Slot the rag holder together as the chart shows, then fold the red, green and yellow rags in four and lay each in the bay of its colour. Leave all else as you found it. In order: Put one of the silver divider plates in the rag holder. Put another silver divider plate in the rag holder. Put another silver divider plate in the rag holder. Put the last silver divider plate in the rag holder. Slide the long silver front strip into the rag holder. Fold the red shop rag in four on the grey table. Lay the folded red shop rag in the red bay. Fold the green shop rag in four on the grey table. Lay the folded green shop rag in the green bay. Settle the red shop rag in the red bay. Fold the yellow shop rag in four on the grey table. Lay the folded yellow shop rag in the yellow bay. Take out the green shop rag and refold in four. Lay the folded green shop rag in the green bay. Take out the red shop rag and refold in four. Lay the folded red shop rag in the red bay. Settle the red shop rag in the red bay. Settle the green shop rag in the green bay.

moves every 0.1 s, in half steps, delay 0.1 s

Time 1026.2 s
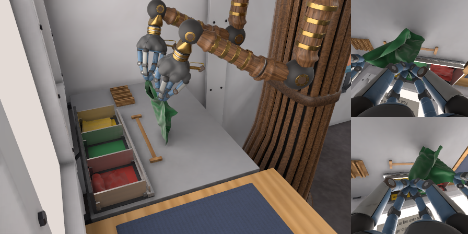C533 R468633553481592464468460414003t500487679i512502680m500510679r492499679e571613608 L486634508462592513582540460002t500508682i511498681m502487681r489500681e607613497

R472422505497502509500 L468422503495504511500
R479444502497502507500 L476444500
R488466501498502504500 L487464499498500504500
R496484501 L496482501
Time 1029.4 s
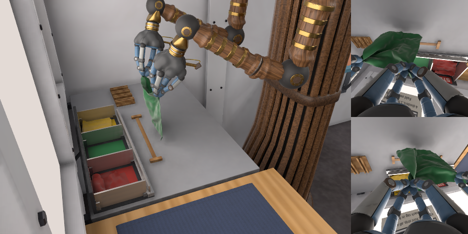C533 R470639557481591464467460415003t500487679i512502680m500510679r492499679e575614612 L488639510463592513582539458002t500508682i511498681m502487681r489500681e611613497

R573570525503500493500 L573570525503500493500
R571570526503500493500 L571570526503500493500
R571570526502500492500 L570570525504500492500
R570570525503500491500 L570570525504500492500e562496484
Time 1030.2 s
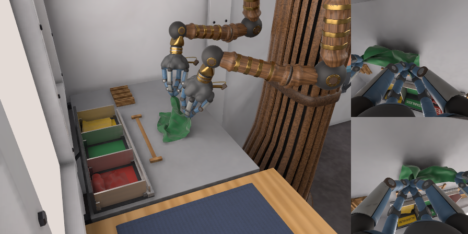C533 R501670569492595469462468413003t500487679i512502680m500510679r492499679e600608636 L519670522473595517586532460002t500509682i511498681m502487681r489500681e640612492

R574564527508500490500 L575564529501500487500
R575560524509500489500 L574560527500500486500
R569554523509500489500 L567554524500500486500
R553544517509500489500 L551546518501500484500
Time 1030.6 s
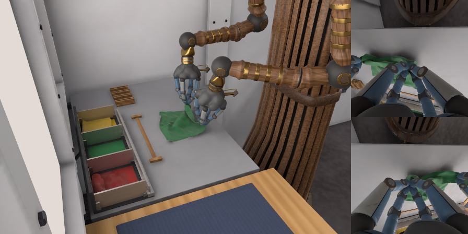C533 R517684575499597475460477411003t500487679i512502680m500510679r492499679e608605642 L534684528483597517589523460002t500509683i511498681m502487681r489500681e647610491

R534536511508500490500 L533538513503500486500
R517528503507500488500 L516528506504500488500
R506520501505500489500 L506518501503500491500
L502508499
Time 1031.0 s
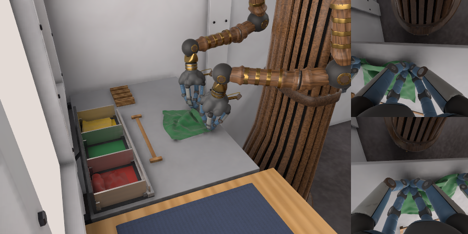C533 R521690576507598480458484410003t500487679i512502680m500510679r492499679e606605641 L539690530492598519590516460002t500508682i511498681m502487681r489500681e645611492

R503502501
hold
hold
Rm500482489 Li477502486m498523486r522500486
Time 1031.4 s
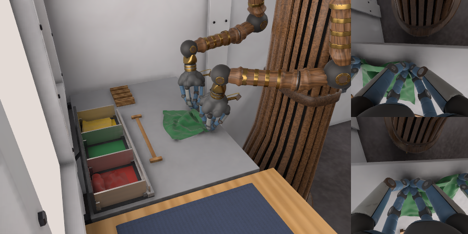C533 R522691576507598480458485410003t500487679i512502680m500510679r492499679e606606641 L539691530492598520591515460002t500508682i511498681m502487681r489500681e645611492

Rt500506495i489498492m500491493r509501493 L502502499t500490493i487502490m498514490r513500490
Rt500491499i506498497m500508498r490501499 Lt500508497i505502496m498495497r492500498
Rt500487499i519498500m500520501r480501500 Lt500520497i522502501m498483498r481500499
Rt500484501i520498501m500522502r476502502 Lt500522498i520502500m498481500r480500500
Rt500488501m500516502r483501502 Lt500517499m499484501r484500500
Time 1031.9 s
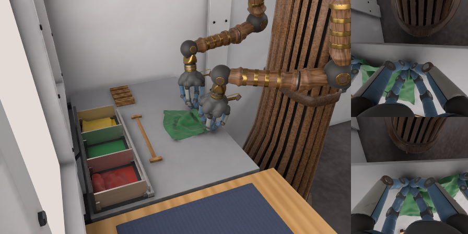C533 R522691576507598480458485410023t500477678i521500678m500520678r481499678e606606641 L539691530492598520591515460021t500520680i522500679m501480678r479500679e645611492

Rt500494501i506500501m500507501 Li505500499m499493501r493500500
Ri501500500m500501500r498500500 Lr498500500
R500498500 L503498501t500502500
R501488502 L502488499
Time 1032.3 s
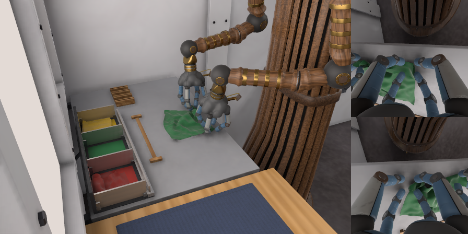C533 R522691576507598480458485410042t500469679i531500679m500531679r469500679e606606640 L539691530492598520591515460043t500532678i531500679m500469679r469500679e645611492

R499476503 L502474496t500499500
R498454504 L500452493502500499500
R489436502496504498500t500498500i503500500m500503500r497500500 L493438490503500501500t500503500i504500500m500496500r496500500
R467438491488510496500t500492500i508500500m500508500r492500500 L464440486509498503500t500509500i510500500m500491500r491500500
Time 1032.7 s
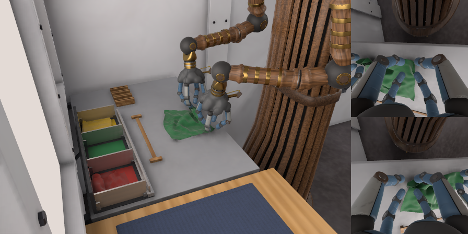C533 R521683577507598480458484411042t500469679i531500679m500531679r469500679e606605641 L539683529492598520591515460043t500531679i531500679m500469679r469500679e646611492

R447452478481516496500t500488500i513500500m500513500r488500500 L433452480516496506500t500512500i512500500m500488500r488500500
R433470466478518496500 L410470479523496509500
R429486464477520494500 L404484481524496510500
R430492461474522494500r497500500 L404490481524494510500
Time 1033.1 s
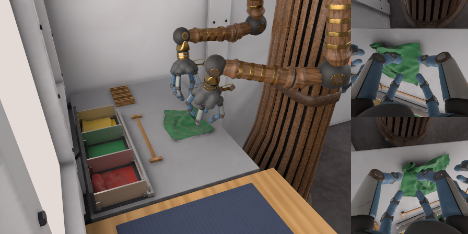C533 R509674571507593465447474419065t500457679i543500679m500542679r458500679e599609632 L524675525487594533590525465066t500543679i542500679m500457679r458500679e635613494

R434494463475522495500 L410492482524494510500
R445504470479518497500 L425506486520496508500
R461518478484514499500 L444518490515496507500
R480524489 L471524493
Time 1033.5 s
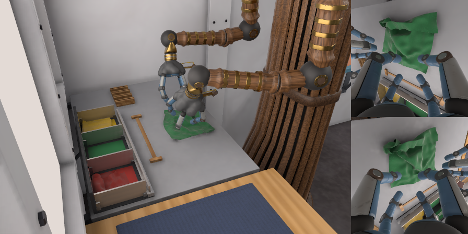C533 R495675563505586449435464433068t500457679i544500679m500544679r456500679e592612624 L504675522480586547590535473068t500544679i543500679m500456679r456500679e622614495

R495522496497502502500 L493522497502498503500
R503514498 L503514501
R504504499
hold
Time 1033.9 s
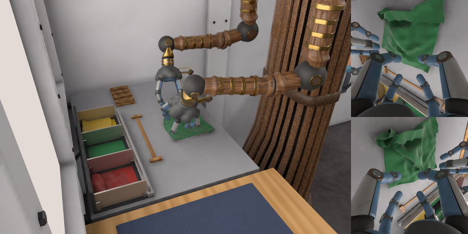C533 R493679562504584446434462436068t500457679i544500679m500544679r456500679e591612624 L502679522478585548589537475068t500544679i543500679m500456679r456500679e621614495

hold
hold
hold
R507508500 L503508501
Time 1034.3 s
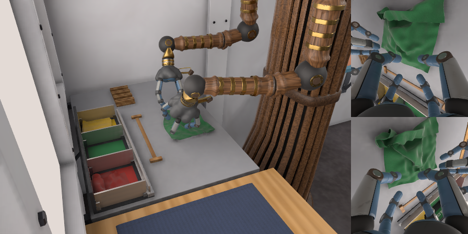C533 R493679562503584446434462436068t500457679i544500679m500544679r456500679e592612624 L502679522478585548589537475068t500544679i543500679m500456679r456500679e621614495

R513518501 L503520501
R513530501 L502532499
R507538500 L502538499
R503536501 L502536499
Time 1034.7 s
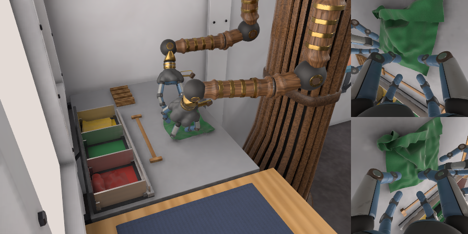C533 R495685562504584446434462436068t500457679i544500679m500544679r456500679e592612624 L502685522478585548589537475068t500544679i543500679m500456679r456500679e621614495

R500524500t500503500i497500500m500497500r503500500 L502526499t500498500i497500500m500503500r503500500
R501512502t500506500i495500500m500495500r505500500 L503512498t500496500i495500500m500505500r505500500
Ri495500500r505500500 Lt500497501m500505500
R502504503t500504500i495500500m500495500r505500500 L503504498t500497501i495500500m500506500r504501500
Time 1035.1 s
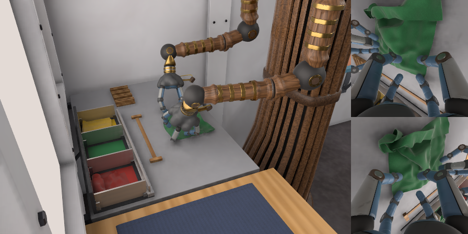C533 R495689562504584446434462436058t500463679i540500679m500540679r461500679e592612624 L502689521478585548589537475060t500539678i540500679m500460679r461499679e620614495

R501504504t500504500i495500500m500495500r505500500 L504504495t500497501i495500500m500506500r505501500
R501504504t500504500i495500500m500495500r505500500 L504504495t500497501i495500500m500506500
R501502504t500503501i494500500m500495500r504499500 L504504495t500497501i495500500m500506500r504500501
R501502504t500503501i494500500m500495500r504499500 L504504495t500497501i495500500m500506500r504500501
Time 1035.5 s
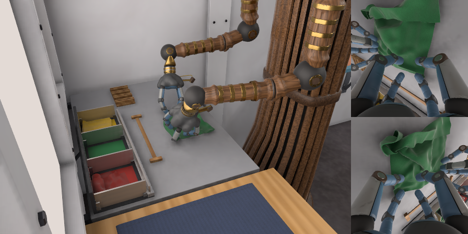C533 R495689563504584447434462436046t500469678i535500679m500535679r467501678e592612624 L502689521478585548589537475047t500533678i534500679m500467679r466500679e620614495

R502504506t500503501i494500500m500495500r504499501 L504504495t500496501i495500500m500506500r504500501
Rt500504501i494500500m500495500r504500501 L504504495t500496501i495500500m500506500r505501500
R501504504t500504501i494500500m500495500r504500501 L504504495t500496501i495500500m500506500r505501500
R502504506t500504501i494500500m500495500r505499500 L505504497t500496501i495500500m500506500r505501500
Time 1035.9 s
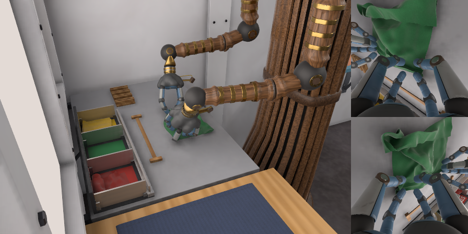C533 R495690564504584447434462436034t500475678i528500679m500529679r473501679e592612624 L503690520478585548589537475033t500526679i529500679m500473679r472499679e621614495

Rt500504501i494500500m500495500r505499500 L504504495t500496500i495500500m500506499r505501500
R503504505t500504500i494500499m500494499r505499500 L504504495t500496500i494500500m500506499r505501500
R501504504t500505500i494500499m500494499r504499500 L504504495t500496500i494500499m500506499r505501500
R501502504t500504501i494500500m500495500r504499501 L504504495t500497501i494500500m500505500r504501500
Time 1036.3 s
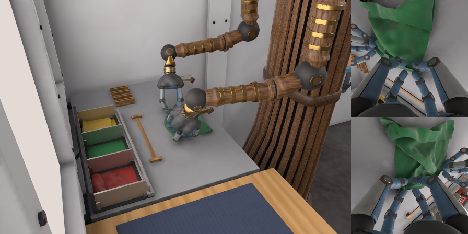C533 R495691565503584446434462436021t500482678i521500679m500523678r479501678e592612624 L503691519478585548589537475020t500520678i522500679m500480679r479499678e621614495

R501502504t500503500i495500500m500496500r504499500 L505504494t500497501i495500500m500505500r504501500
R502504506t500504500i495500500m500496500r504499500 L505504494t500497501i495500500m500505500r504501501
Rt500504500i494500500m500495500r504499500 L505504494t500497501i494500500m500505500r504501501
R503502505i495500500m500495500r504499501 Lt500497501i494500500m500505500r504501501
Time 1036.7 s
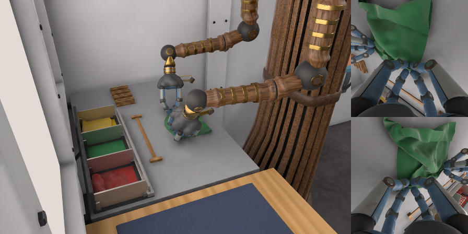C533 R494691566503584446434462436011t500487678i515500679m500518679r484502678e592612624 L504691518478585548589537475008t500514678i516500679m500486679r484499679e621614495

Rt500504500i494500499m500495500r504498500 L504504495t500496501i494500500m500505500r505501500
R501502502t500505500i494500499m500495500r506498500 Lt500495500i494500499m500506499r506502499
R501504502t500505500i493500499m500495500r501497499 Lt500495500i493500499m500506499r501502499
Rt500506499i492499500m500494499 Lt500495499i492500500m500508501
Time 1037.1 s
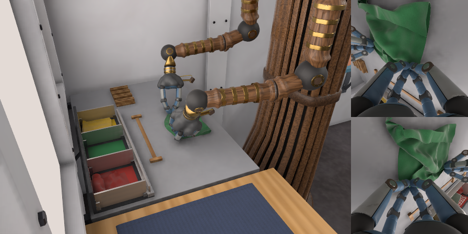C533 R495691567503584446434462436004t500490680i512501681m500514680r485504680e592612624 L504691517478585548589537475002t500511680i513500681m500489680r485497680e621614495

Rt500501499i491499500m500493499 Lt500499499i491500501m500508501
Ri490499499m500492500 Li489500498m500509498
Ri490499497m501491500 Lt500494497i489500493m500510494r508504497
Rm501489498 Lt500491496i487499490m501512492r511503495
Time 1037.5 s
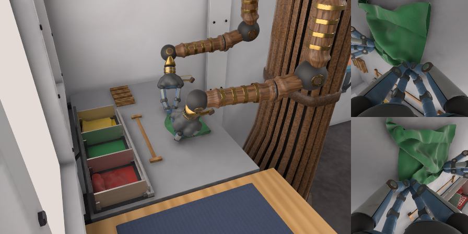C533 R495691567504584446434462436002t500490680i511500684m499511683r484503679e592612624 L504691517478585549589538475000t500511680i510501683m499492683r484497680e621614495

R501502502t500505497i487500494m501490493r506497497 Lt500487494i483499488m501517489r516503492
Rt500510495i481500490m501485489r512497494 L503502501t500484491i477500484m501523484r520504488
R503500501502498499500t500514492i475500485m501479484r518497489 L503498501500504500500r520505488
R502496499502494499500t500515492i473500485r519497489 L503496501500512500500
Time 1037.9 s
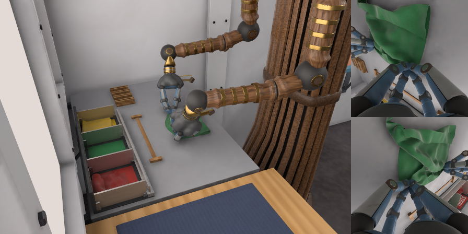C533 R495691567504584447434462435000t500490680i509500683m498508680r485503679e592612624 L504691517479585549589537474000t500509680i510499681m499491682r485495680e621614495

R501490497500490500500t500513492i476500486m502481488r517497490 L500490500500522500500
R503484498500486500500t500509495i482500491m502487492r512497494 L501484502500530500500t500488493i482501489m501519489r516505491
R503468498500486500500t500507496i485500492m502490494r509497495 L499468503500526500500i481500489m501519489r517504491
R502452496500488500500 L501452504500518500500t500486492i479500487m501521487r518504489
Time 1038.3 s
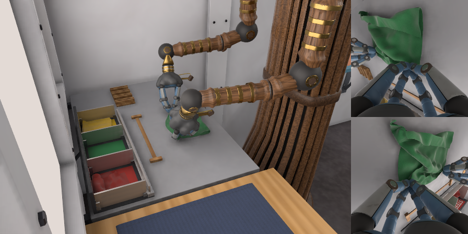C533 R495687566509584447440462430000t500490680i510500684m498508680r484503679e590612623 L504687518488585552583538459000t500509680i511500681m499492681r485496680e615614495

R502452496t500509495i482500491m502488493r511497494 L501450504500510500500t500485491i477500485m501523486r520504488
R502462496t500510494i480500489m502486491r513497493 L501462502
R503478498t500510495i481500490m501487492 L501478502
Rt500508496i484500492m502490494r510497495 Lt500488493i481500489m501518489r516504491
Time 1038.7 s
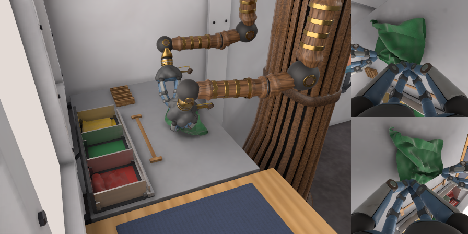C533 R495679566510585448442462428000t500490679i510500683m498508679r484503679e590612623 L504679518490585552581538455000t500509680i511500681m499492681r486496679e615613495

Lt500492496i487500493m501512494r510504495
L502500499
hold
R502496499 L502498499m501513493
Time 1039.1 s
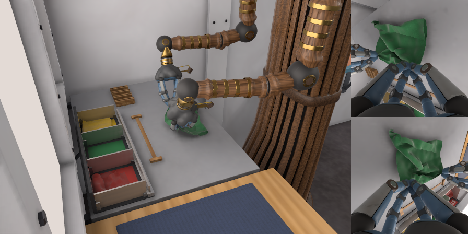C533 R495679566510584448442462428000t500490680i510500684m499508680r484503679e589612623 L504679518490585552581538455000t500510680i511500681m499492682r485496680e614613495

R495490496501498502500 L499490498498500501500
R487482495503496505500 L492480496495498503500
R473466489504494509500 L483466492492494506500
R463450484505492511500 L476450490489490505500
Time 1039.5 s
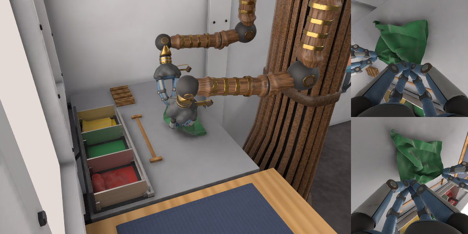C533 R491675564509586449445461426000t500490680i510500684m499508680r484503679e587613622 L502675517487586549581538455000t500510680i511500681m499492682r485496680e614613495

R450436481509490513500 L469436487486488507500
R443426476510490518500 L465428485484486509500t500491495i485500492m501514492r512504494
R440422476510490518500i483500492m501489494 L463422484483486511500
R444420478510490518500i484500492 L464420486483486511500t500490494i483500490m501515491r514504492
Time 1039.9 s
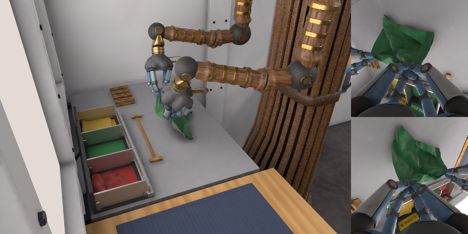C533 R479660560502589455456460419000t500490680i510500684m498508680r484503679e578614615 L493660514477590537583538459000t500510680i511500681m499492681r485496680e612613496

R450414481508492519500i483500492 L465416488482488512500t500488493i481500489m501517490r515504491
R457410483507496522500i483500491m502489494 L467412487482492512500t500487493i480500488m501519489r517504490
R464408486506500523500i484500492m502490494 L471408486481494515500t500486492i478500486m501521487r519504489
R470408489506502523500t500509495i482500490m502488493r512497494 L475408488481496515500t500485491i476500485m501522486r520504488
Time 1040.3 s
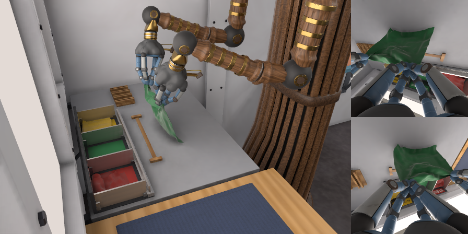C533 R468641556489591460465459416000t500490680i510500684m498508679r484503679e570613608 L485641510466591523582541460000t500509680i511500681m499492681r485496680e607613496

R477418491505504521500t500510494i480500489m502486492r514497493 L477418491485496513500
R481432494502502518500t500511494i478500488m502485491r515497492 L483434492488498511500
R488456496501502512500t500512493i476500487m502483490r517497491 L488454493491498508500
R493474497500502507500t500511494i478500488m502485491r515497492 L492472496495498506500t500489494i482500490m501516491r515504492
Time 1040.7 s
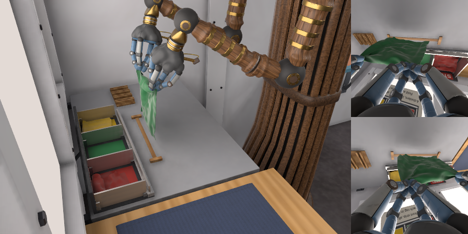C533 R463626555477590462469456416000t500490679i510500684m498507679r484503679e567613606 L481626508458590513579543457000t500509680i511500681m499493681r485496680e602612497

R499486498t500507496i484500492m502491495r510497495 L497488499497500502500t500492496i487500493m501512494r511504495
hold
hold
hold
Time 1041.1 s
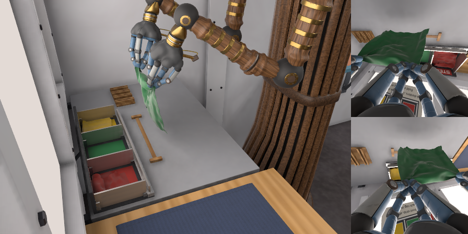C533 R462625555475589462469456416000t500490680i510500684m498507679r484503679e567613606 L480625508457590512579543457000t500509680i511500681m499492682r485496680e602612497

Li486500492
hold
R504506499 L506504501
R510516500502500499500 L511516502502500499500
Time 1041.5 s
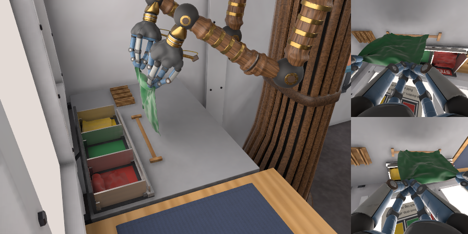C533 R462625555476589462469456416000t500490680i510500684m498507679r484503679e568613606 L480625508457590512579543457000t500509680i512500681m499492682r485496680e602612497

R522534504502500496500 L521534505502500496500
R537556508501500494500 L534556511501500494500
R552570515501500494500 L551570518501500494500
R566572523503500493500 L566574523503500493500
